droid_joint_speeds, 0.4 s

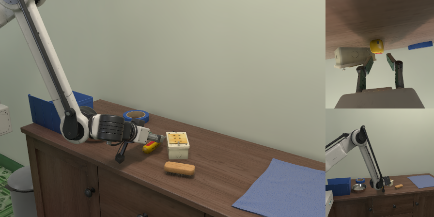R joints -23 59 160 61 71 100, 595 468 46, -3 89 -46, -100 -4 0, 43. Torso joints 345. Base. Camera 1280 -412 576, -56 75 -35, 80 60 1

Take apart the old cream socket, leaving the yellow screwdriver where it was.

[-0.11, -0.30, -0.71, -0.80, 0.39, -0.03, 0.71, 0.000, 0.000, 0.000, 0.000]
